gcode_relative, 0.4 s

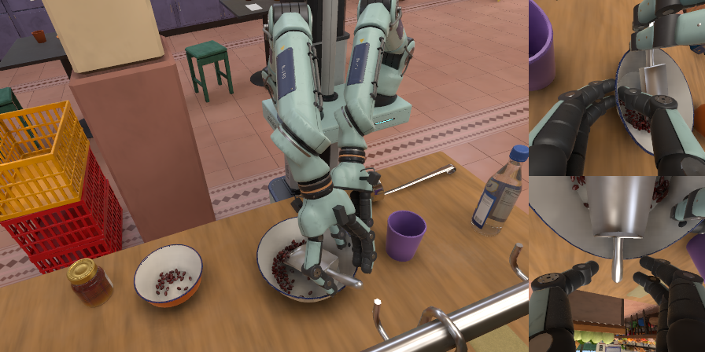R 804 -398 103, 43 13 -89, -32 95 -2, 63, tips 0 -42 176, 15 47 178, -15 40 178. L 700 -335 55, 60 -38 -70, 3 -87 50, 0, tips 0 10 176, 15 -8 177, -15 -9 177. Camera 1137 -629 683, -74 20 -64, 33 94 -9

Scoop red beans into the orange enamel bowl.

T1 G91 G1 X-9.3 Y-5.5 Z36.9 A0.0 B0.0 C0.0 S61.1
T1 M100 (index) 0.0 -7.1 -1.0
T2 G91 G1 X6.5 Y-2.7 Z0.1 A-0.2 B-0.2 C1.0 S0.4
